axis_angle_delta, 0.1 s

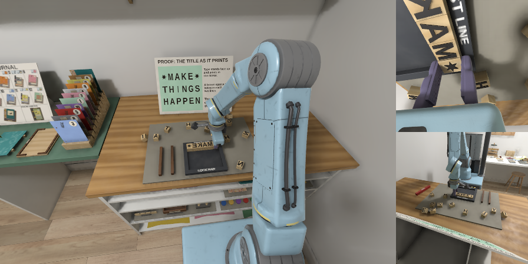R 504 40 42, -1 0 -100, 100 0 -1, 29. Camera 19 175 620, 68 -8 -72, -12 -99 0

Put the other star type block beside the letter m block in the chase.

position: 0.2 0.1 -0.2; rotation: 0.28 -0.95 -0.11 0.5; gripper: 0.0
